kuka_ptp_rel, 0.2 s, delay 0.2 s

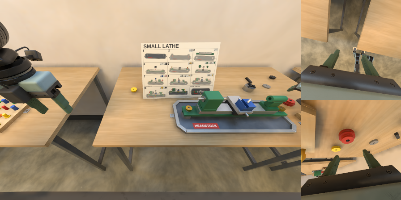R joints 125 66 -117 45 80 -38 -141, 596 -798 76, 49 -51 -70, 73 68 2, 72. L joints 139 65 -90 123 108 -101 -120, 397 297 192, 1 0 -100, 1 -100 0, 69. Torso joints 397. Base. Head 0 46. Camera 198 0 441, 69 0 -72, 0 -100 0

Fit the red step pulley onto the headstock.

R: PTP_REL {A1 -0.28, A2 -0.12, A3 0.03, A4 -0.18, A5 0.12, A6 0.19, A7 0.02}
L: PTP_REL {A1 0.00, A2 -0.05, A3 0.00, A4 -0.02, A5 0.00, A6 0.00, A7 0.02}
